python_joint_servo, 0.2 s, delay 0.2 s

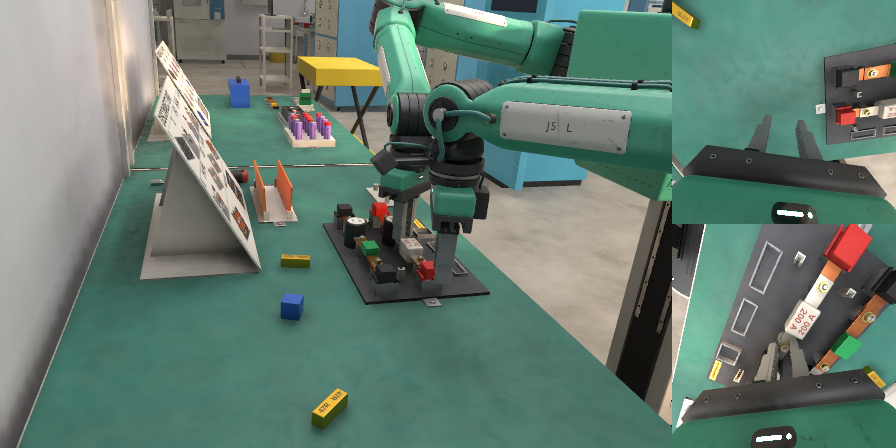R joints 102 15 -115 101 -83 67 132, 527 -3 849, 0 0 -100, 77 64 0, 18. L joints 92 50 -96 107 90 -86 -143, 563 247 904, 0 0 -100, -34 -94 0, 36. Torso joints 571. Base. Camera 863 861 1229, -22 -90 -38, -97 22 4
right.servo_j([1.774, 0.268, -2.002, 1.765, -1.440, 1.171, 2.303])
right.gripper.move(0.018)
left.servo_j([1.614, 0.877, -1.670, 1.872, 1.576, -1.500, -2.499])
left.gripper.move(0.036)
torso.move(0.571)
base.move(0.000, 0.000, 0.000)

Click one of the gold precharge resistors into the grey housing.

right.servo_j([1.738, 0.280, -1.959, 1.763, -1.474, 1.211, 1.411])
left.servo_j([1.579, 0.856, -1.657, 1.616, 1.572, -1.486, -2.307])
